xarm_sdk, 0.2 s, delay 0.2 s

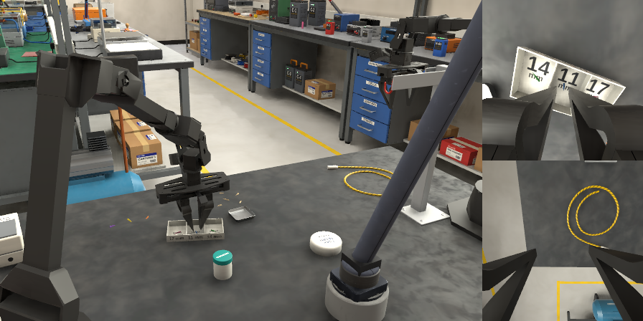R 394 -469 198, -4 1 -100, -1 100 1, 66. L 334 156 20, 4 -3 -100, 8 100 -3, 15. Camera -417 434 513, 82 -42 -40, -46 -89 1
right.set_servo_cartesian([394.3, -469.0, 198.4, 179.6, -2.2, -179.2])
right.set_gripper_position(850)
left.set_servo_cartesian([334.5, 156.0, 19.8, -178.3, 2.6, 175.5])
left.set_gripper_position(196)

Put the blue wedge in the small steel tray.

right.set_servo_cartesian([394.4, -469.1, 198.5, 179.6, -2.2, -179.2])
left.set_servo_cartesian([334.9, 158.3, 14.7, -177.5, 2.4, 175.8])
